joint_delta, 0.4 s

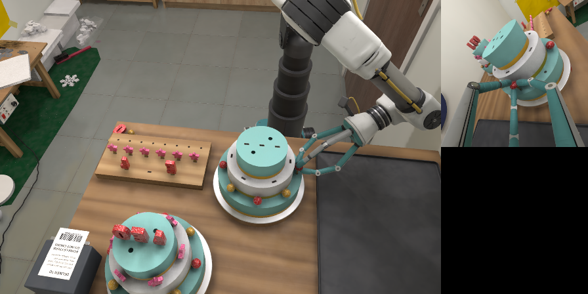R joints 101 -10 -133 81 -95 109 143, 501 -106 930, 26 -86 -43, -37 32 -87, 13, tips 0 -14 199, 11 5 198, -11 5 198. Torso joints 374. Base. Camera 962 -319 1638, -61 1 -79, 8 100 -4

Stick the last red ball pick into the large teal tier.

R497500498497498498499488t500508498i493494497m508495497 B500500500
